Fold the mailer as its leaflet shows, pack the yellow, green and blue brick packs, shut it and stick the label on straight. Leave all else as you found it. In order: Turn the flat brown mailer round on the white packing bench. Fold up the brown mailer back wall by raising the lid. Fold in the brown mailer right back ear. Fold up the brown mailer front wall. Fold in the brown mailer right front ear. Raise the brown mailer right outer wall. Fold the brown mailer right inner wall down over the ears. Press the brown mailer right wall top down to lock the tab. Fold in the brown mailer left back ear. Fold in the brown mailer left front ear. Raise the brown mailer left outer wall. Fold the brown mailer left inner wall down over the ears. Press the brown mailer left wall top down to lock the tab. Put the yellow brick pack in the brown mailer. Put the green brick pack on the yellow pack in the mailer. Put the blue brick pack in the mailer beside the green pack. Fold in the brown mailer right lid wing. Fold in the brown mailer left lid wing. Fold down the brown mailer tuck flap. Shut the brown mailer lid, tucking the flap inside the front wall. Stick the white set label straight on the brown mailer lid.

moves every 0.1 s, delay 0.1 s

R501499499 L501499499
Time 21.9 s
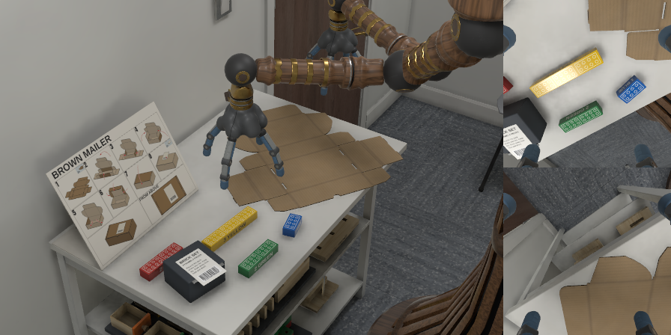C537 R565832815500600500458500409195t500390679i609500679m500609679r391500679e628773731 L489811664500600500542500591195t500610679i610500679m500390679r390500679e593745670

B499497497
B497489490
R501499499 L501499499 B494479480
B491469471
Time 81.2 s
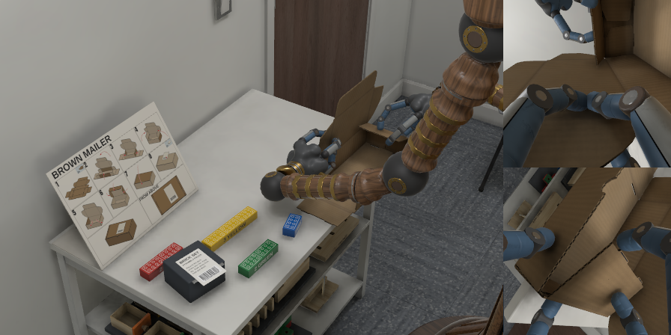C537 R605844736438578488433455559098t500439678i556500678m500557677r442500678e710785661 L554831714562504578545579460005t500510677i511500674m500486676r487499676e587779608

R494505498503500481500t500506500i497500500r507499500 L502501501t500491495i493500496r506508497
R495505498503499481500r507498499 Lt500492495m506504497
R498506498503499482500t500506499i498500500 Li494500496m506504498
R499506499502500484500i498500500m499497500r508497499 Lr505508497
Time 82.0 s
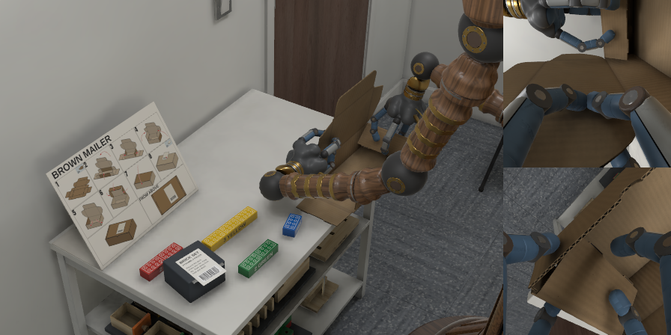C537 R604849735480598497418485556083t500447678i547500677m501550677r448501678e696784670 L554831714562504578545580460005t500510677i512500674m500485676r487499676e587779608

R502512500502500486500t500509498i492500498m497489498r514498497
R502515499501500487500t500509498i492500498m496491498r514498497
R501517499t500509498i494500499m496494499r514498497
R500518499500500497500t500508498i495500499r513498497
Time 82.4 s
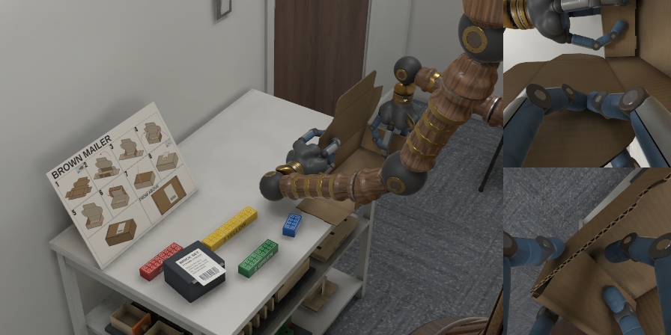C537 R606854736499600500417499555065t500454677i538500675m500539675r455500676e690784673 L554831714562504578546580460005t500510677i512500674m500485676r487499676e587779608

R500512499t500508499m498498501r513499497
Ri498500500r513500497
R499503498
Rt500504499i502500501m498503501r507500499
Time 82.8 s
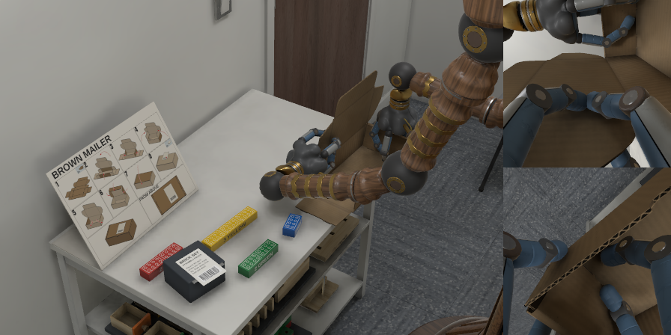C537 R606857736501600500417501556060t500457677i534500674m499536676r457499676e689784673 L554831714562504578545580460005t500510677i512500674m500485676r487499676e587779608

Rt500505498i501500500m498501500r511499497 Lt501493496i494500497m505504498r504508498
R501503499500500501500t500513495i489500495m498489495r523499492
R502502499501500500500t500514495i487500495m498488495r524499491
R503502499502500499500t500516495i486500495m497486495r526499490 Lt501492496
R503501499502500499500t500515495m496491498r527497489 Lt501492496
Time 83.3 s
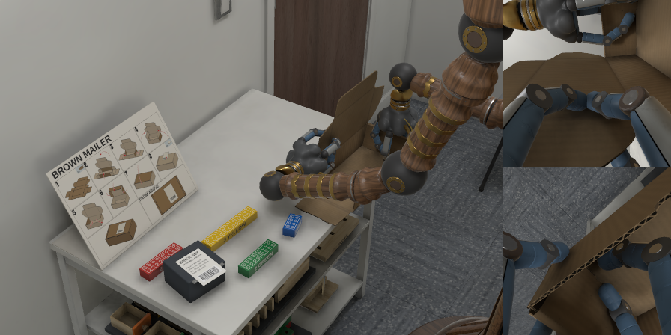C537 R607857736502600502417501556049t500461676i525500671m501529673r459500676e690784673 L554831714562504578545580460005t500510677i512500675m500485676r487499676e587779608

R504501499502500499500t500515495i493500498m494493499r530496488 Lt501492496
R504500499502500499500t500515494i495500498r531493486 Lt501493495
R504500500502500499500m491494498r532492485
R505500500503500498500t500515493i497500499m490493497r533491483
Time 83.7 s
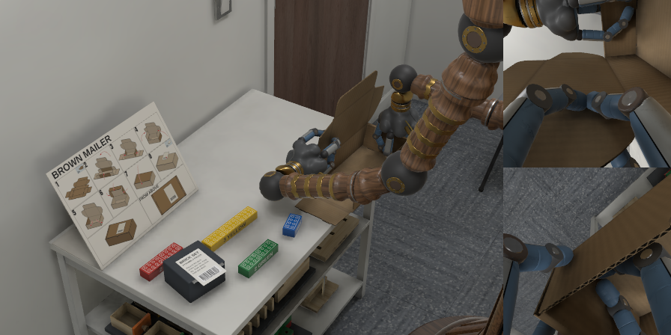C537 R608857736504600505417500555041t500465676i516500668m504526673r462503676e691784672 L554831714562504578545580460005t500510677i512500675m500485676r487499676e587779608

R506500500503500497500t500516492i497500498m489492496r533491482
R506500500503501497500t500517491i497500498m488492496r534490480
R506500500503501498500t500521491i493500497m487489496r538490478 Lt501492496
R507500500504500497500t500521491m486489496r539490477 L501501499t501492496m505504498
